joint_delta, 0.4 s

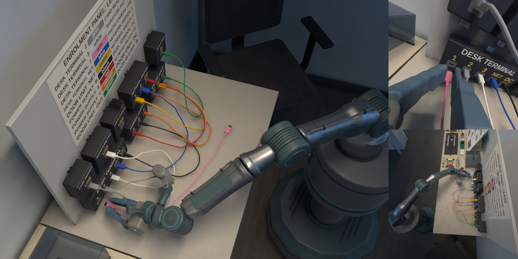R joints -60 68 48 95 -49 99, 630 679 62, 93 11 -35, 17 -98 14, 14. Torso joints 23. Base. Camera 117 1003 1254, 30 -48 -82, -86 -52 -1

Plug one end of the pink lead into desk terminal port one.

R502503491505501492486 B500500500
